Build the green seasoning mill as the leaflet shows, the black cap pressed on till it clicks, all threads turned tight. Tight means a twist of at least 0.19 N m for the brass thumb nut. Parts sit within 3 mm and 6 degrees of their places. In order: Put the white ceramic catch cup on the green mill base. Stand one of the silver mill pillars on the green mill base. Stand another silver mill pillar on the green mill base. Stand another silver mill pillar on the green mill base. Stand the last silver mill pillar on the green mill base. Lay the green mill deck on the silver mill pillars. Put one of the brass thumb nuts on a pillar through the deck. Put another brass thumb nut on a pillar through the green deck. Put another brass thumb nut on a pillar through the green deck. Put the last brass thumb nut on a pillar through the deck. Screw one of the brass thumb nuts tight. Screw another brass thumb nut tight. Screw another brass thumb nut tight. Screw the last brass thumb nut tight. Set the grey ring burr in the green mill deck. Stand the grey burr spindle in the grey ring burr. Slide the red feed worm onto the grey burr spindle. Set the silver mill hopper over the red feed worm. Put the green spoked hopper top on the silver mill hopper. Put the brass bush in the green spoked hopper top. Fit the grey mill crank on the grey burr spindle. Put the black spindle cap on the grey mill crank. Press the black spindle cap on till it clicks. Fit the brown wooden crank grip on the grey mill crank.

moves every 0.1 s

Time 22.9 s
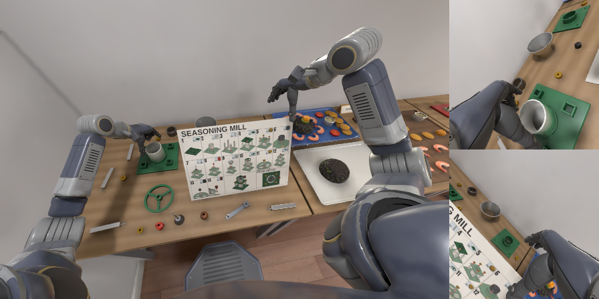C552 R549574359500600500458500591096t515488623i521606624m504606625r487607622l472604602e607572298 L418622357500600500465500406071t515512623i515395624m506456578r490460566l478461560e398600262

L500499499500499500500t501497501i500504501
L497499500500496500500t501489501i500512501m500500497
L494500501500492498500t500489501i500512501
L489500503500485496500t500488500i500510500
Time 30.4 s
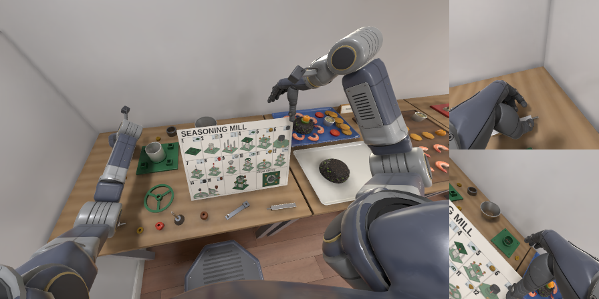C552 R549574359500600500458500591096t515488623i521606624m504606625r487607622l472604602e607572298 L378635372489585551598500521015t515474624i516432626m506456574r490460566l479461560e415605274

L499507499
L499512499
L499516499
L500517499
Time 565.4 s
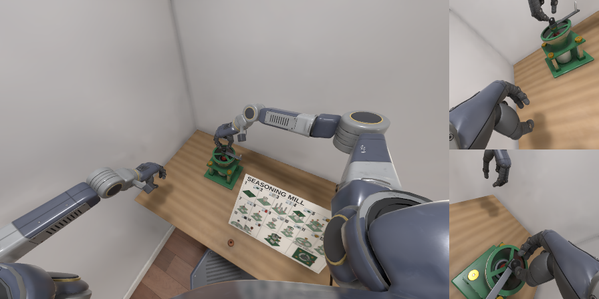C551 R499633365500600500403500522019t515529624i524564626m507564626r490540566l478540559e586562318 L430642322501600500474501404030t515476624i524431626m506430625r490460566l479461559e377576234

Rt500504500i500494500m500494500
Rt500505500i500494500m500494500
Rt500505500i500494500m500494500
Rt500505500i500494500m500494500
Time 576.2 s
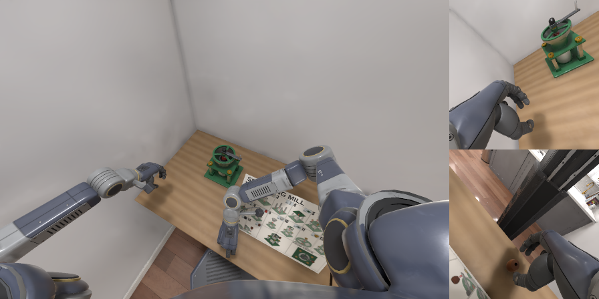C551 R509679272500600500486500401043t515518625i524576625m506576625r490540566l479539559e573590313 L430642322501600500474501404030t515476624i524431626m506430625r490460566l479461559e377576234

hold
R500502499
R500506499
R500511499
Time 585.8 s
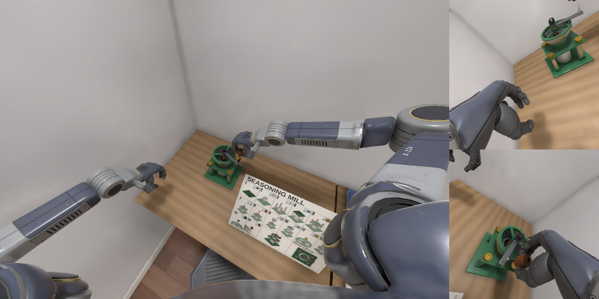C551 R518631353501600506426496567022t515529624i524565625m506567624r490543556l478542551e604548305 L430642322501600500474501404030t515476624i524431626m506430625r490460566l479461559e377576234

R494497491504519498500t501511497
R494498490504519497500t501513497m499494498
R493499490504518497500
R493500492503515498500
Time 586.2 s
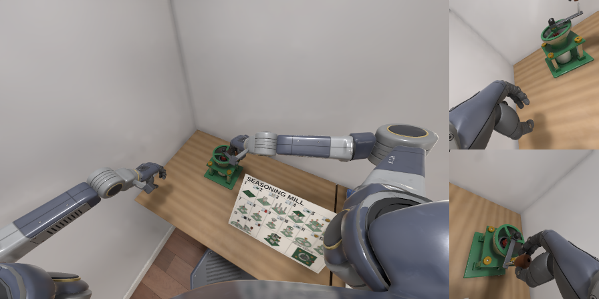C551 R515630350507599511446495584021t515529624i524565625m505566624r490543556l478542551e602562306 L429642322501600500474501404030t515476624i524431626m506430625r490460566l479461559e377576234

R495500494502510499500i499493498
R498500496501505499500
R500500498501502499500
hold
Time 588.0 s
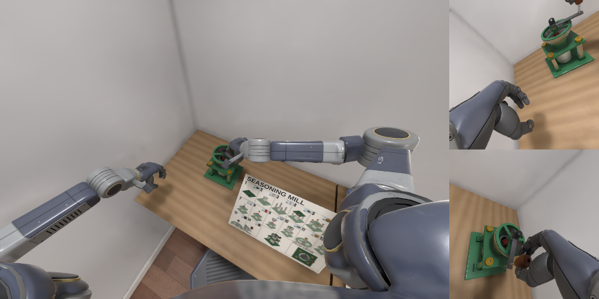C551 R514632348509599512452494588021t515529624i524565625m505566624r490543556l478542551e599566308 L430642322501600500474501404030t515476624i524431626m506430625r490460566l479461559e377576234

Rt500512497m501495498
hold
hold
R501502499
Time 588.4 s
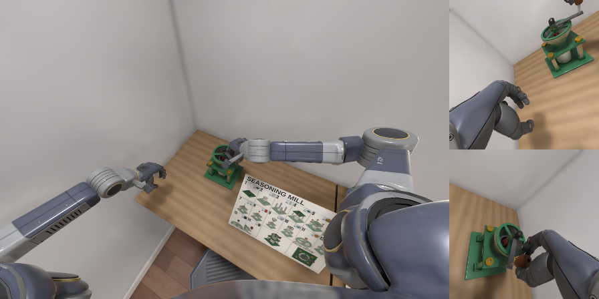C551 R514632348509599512452494588021t514529624i524564625m507566624r490543556l478542551e599566308 L430642322501600500474501404030t515476624i524431626m506430625r490460566l479461559e377576234

R501505499
R501509499
R501511499
R503509502
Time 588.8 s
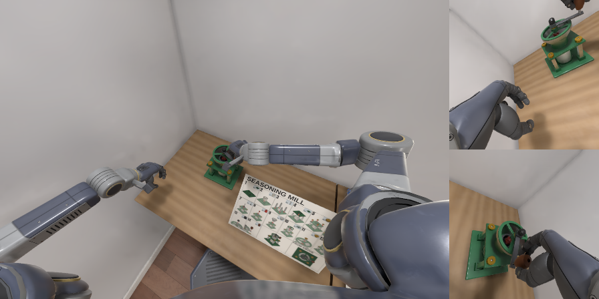C551 R514636349509599512452494588021t514529624i524564625m507566624r490543556l478542551e599569308 L430642322501600500474501404030t515476624i524431626m506430625r490460566l479461559e377576234

R506505504499500501500
R508502507
R509500508
R508499509
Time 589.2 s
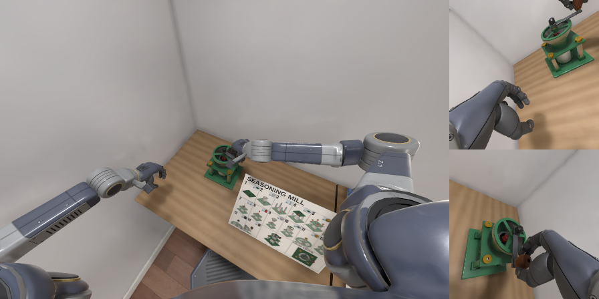C551 R517637352508599511452494588021t514529624i524564625m507566624r490543556l478542551e601568306 L430642322501600500474501404030t515476624i524431626m506430625r490460566l479461559e377576234

R507499510500500501500e501494500
R506499510e501492501
R505500509
R503500505499500500500t502513496
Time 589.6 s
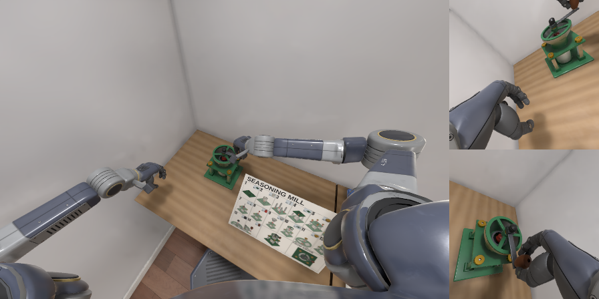C551 R519638357507599510452494588021t514529624i524564625m507566624r490543556l478542551e602566306 L430642322501600500474501404030t515476624i524431626m506430625r490460566l479461559e377576234

R502499502
R500499498
R498500494501500500500
R497501492
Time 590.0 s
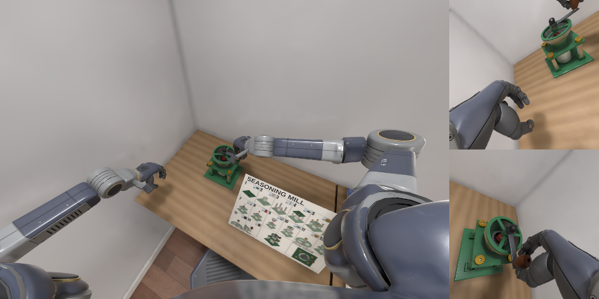C551 R519638356507599510452494588021t515529624i524564625m507566624r490543556l478542551e601566306 L430642322501600500474501404030t515476624i524431626m506430625r490460566l479461559e377576234

R498501493
R499501495
R500502497
R500501498
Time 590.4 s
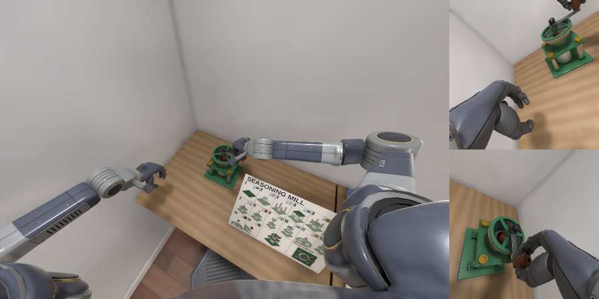C551 R518639354507599510452494588021t515529624i524564625m507566624r490543556l478542551e601567306 L430642322501600500474501404030t515476624i524431626m506430625r490460566l479461559e377576234

hold
hold
Rt501506499i500496499m500497499
Rt499500500i500499500m500499500
Rt500499500i500502500m500502500
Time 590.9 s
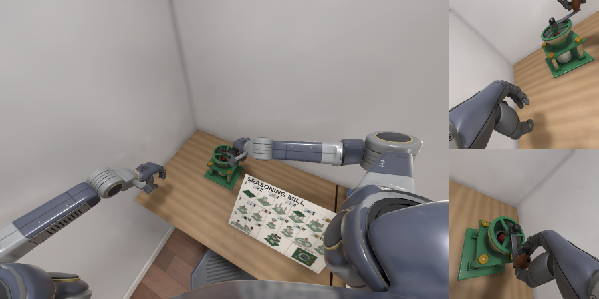C551 R518639354507599510452494588022t514528624i524565625m507566624r490543556l478542551e601567306 L430642322501600500474501404030t515476624i524431626m506430625r490460566l479461559e377576234

Rt500498500i500503500m500503500
R501498499t500497500i500504500m500504500
R501496499t500494500i500506500m500506500r500499502l500499501
R501490498r500497503l501497503
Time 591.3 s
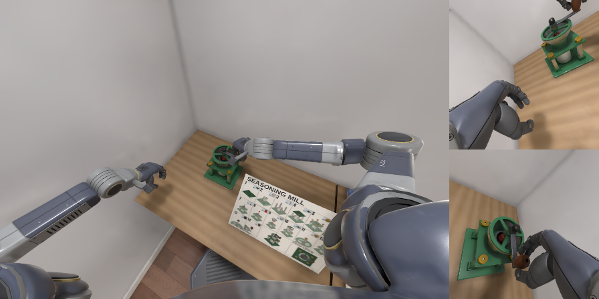C551 R518638354507599510452494588030t514525624i524569625m507571624r490542556l478541551e601567306 L430642322501600500474501404030t515476624i524431626m506430625r490460566l479461559e377576234

R503485498t501496500i500504500m500502501r500498506l500498505
R509482497r500499504l500499503
R515481495r500500503l500500502
R524484493t500499500r500500502l500501503e518480484
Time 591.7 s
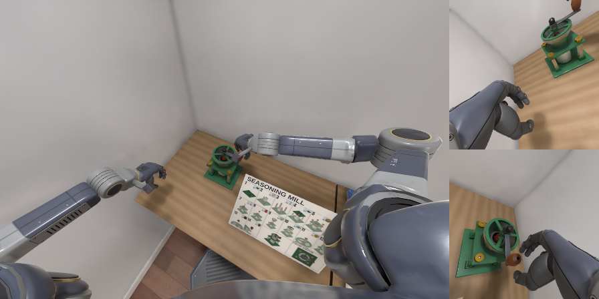C551 R522631353507599510452494588037t515521624i524573625m507573625r490540561l478539555e605562304 L430642322501600500474501404030t515476624i524431626m506430625r490460566l479461559e377576234

R532488491r500500502e523480476
R538492490r500500502e524481470
R541494489499500500500r500500502l501500501
R542495489r500500502
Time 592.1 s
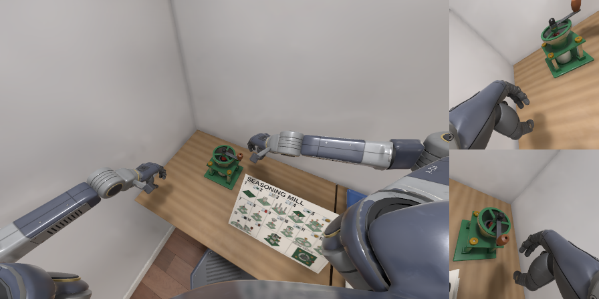C551 R538627350507599510452494588037t515520624i524573625m507573625r490540564l478540558e616553291 L430642322501600500474501404030t515476624i524431626m506430625r490460566l479461559e377576234

R540495489r500500502l501499501
R535495491
R530496492e507478476
R522497494e504482483
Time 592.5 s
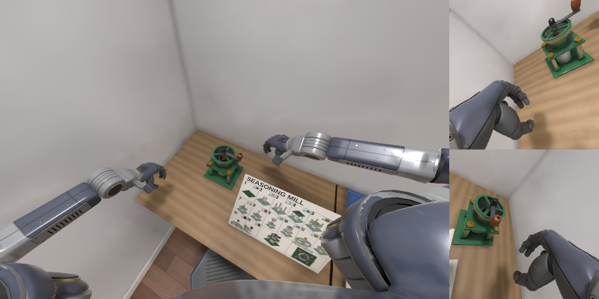C551 R553625346507599510452495588038t515520624i524573625m507573625r490540566l479539559e622544277 L429642322501600500474501403030t515476624i524431626m506430625r490460566l479461559e377576234

R513498496e502489490
R506499497e500495497
Re500498500
hold
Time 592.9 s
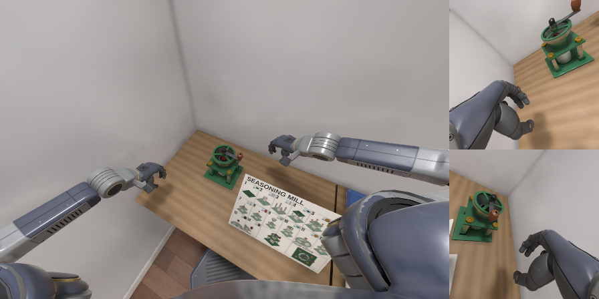C551 R557625346507599510452495588038t515520624i524573625m507573625r490540566l479539559e623541274 L429642322501600500474501404030t515476624i524431626m506430625r490460566l479461559e377576234

hold
hold
hold
hold
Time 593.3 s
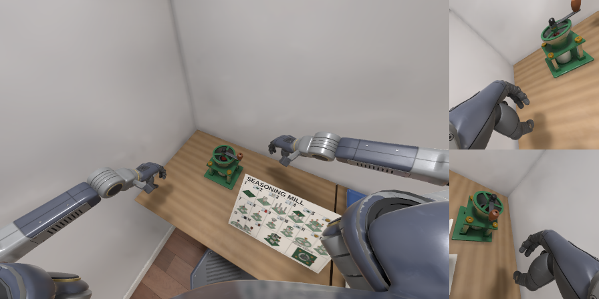C551 R557625346507599510452495588038t515520624i524573625m507573625r490540566l479539559e623541274 L429642322501600500474501404030t515476624i524431626m506430625r490460566l479461559e377576234

hold
hold
hold
hold
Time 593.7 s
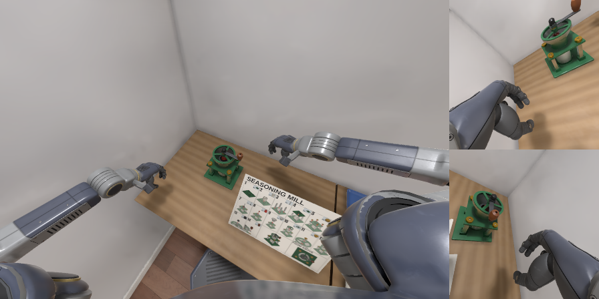C551 R557625346507599510452495588038t515520624i524573625m507573625r490540566l479539559e622541274 L429642322501600500474501404030t515476624i524431626m506430625r490460566l479461559e377576234

done
